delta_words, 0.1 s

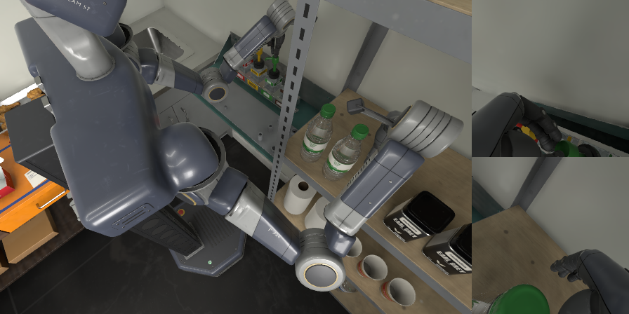R 315 514 309, 0 100 0, 58 0 81, 96, tips 15 -12 123, 21 106 124, 4 106 125, -13 107 122, -28 104 102. L 113 609 800, -1 100 -1, 4 -1 -100, 8, tips 15 -35 125, 23 -59 126, 6 -56 126, -10 -40 66, -22 -39 59. Base. Camera 1744, -6 87 49, 100 7 0

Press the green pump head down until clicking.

R right 0 L left 1 down 1 away 1 tipaway 1 close 8t500495500i500506500m500506500r500500499l500500500 B500500500
